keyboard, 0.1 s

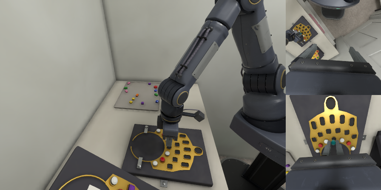R 78 455 346, 0 100 0, -16 1 -99, 15. L 361 52 107, 0 100 0, 64 0 -77, 110. Base. Camera 518, -3 57 82, 100 5 0

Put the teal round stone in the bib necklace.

R> x15
